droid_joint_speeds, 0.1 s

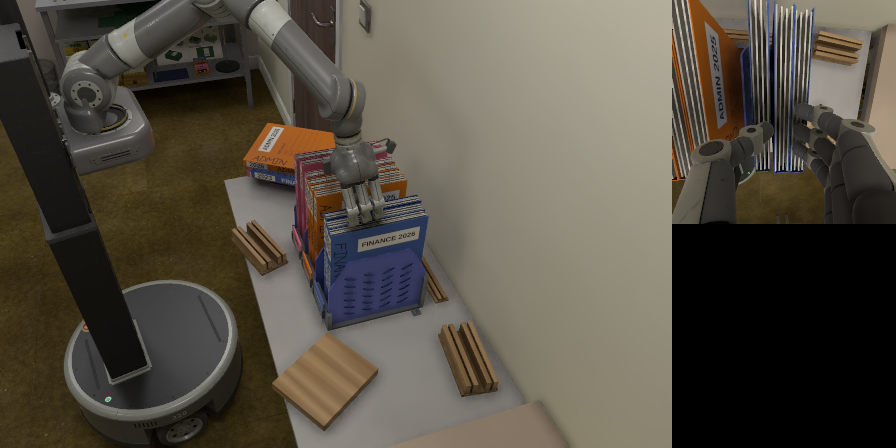R joints 18 54 -53 80 31 69 5, 511 -531 343, 12 -15 -98, -22 -97 12, 27, tips 0 -26 174, 30 23 179, 0 24 179, -30 24 178. Torso joints 868. Base. Camera -16 -1356 1181, 36 65 -67, 88 -48 1

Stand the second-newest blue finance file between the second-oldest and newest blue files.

[-0.01, -0.02, -0.01, 0.01, -0.01, 0.01, 0.00, 0.80, 0.000, -0.010, 0.000, 0.000, 0.000, 0.000, 0.000, 0.000, 0.000, 0.000, 0.000, 0.000, 0.000, 0.000, 0.000, 0.00]
